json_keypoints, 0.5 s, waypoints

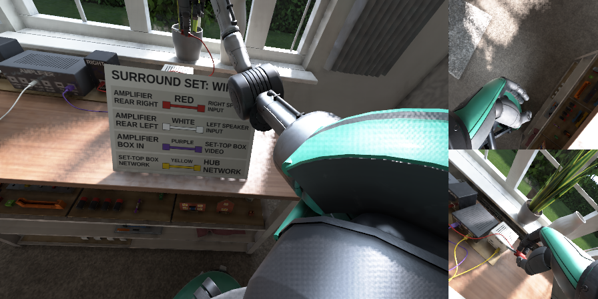R 657 -452 321, 1 2 -100, 82 -57 0, 10, tips 15 36 124, 24 60 125, 7 61 125, -10 42 59, -21 41 53. L 467 314 210, 32 -58 -75, 27 -71 66, 22, tips 15 -28 125, 24 -65 126, 6 -65 126, -10 -40 66, -21 -39 59. Base. Head -46 40. Camera 135 -61 487, 41 -55 -73, -71 -70 13
{"right": {"points": [655.2, -454.9, 441.0, 644.8, -443.9, 321.0, 669.1, -460.8, 321.0], "thumb": [15.3, 35.8, 123.5], "index": [23.9, 60.0, 125.1], "middle": [6.7, 60.8, 124.9], "ring": [-10.3, 41.5, 58.6], "little": [-21.3, 40.8, 52.8]}, "left": {"points": [428.5, 383.2, 300.5, 472.1, 298.7, 224.4, 460.9, 328.5, 196.6], "thumb": [14.9, -28.2, 124.5], "index": [24.0, -65.5, 125.6], "middle": [6.5, -65.5, 125.8], "ring": [-10.2, -40.1, 66.1], "little": [-21.2, -39.4, 59.0]}, "base": [0.0, 0.0, 0.000], "head": [-0.801, 0.700]}

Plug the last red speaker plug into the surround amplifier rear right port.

{"right": {"points": [655.8, -455.1, 440.5, 649.6, -446.3, 320.6, 666.1, -457.8, 320.6], "thumb": [16.2, 40.1, 122.4], "index": [23.4, 57.4, 124.3], "middle": [6.4, 59.7, 124.4], "ring": [-10.5, 41.8, 58.5], "little": [-20.8, 40.8, 52.8]}, "left": {"points": [428.5, 384.4, 300.2, 472.6, 299.2, 225.0, 461.4, 329.2, 196.7], "thumb": [14.5, -27.3, 124.7], "index": [24.0, -65.9, 125.7], "middle": [6.4, -65.4, 125.7], "ring": [-10.3, -40.4, 65.6], "little": [-21.6, -39.5, 58.7]}, "base": [91.4, 118.0, -0.086]}
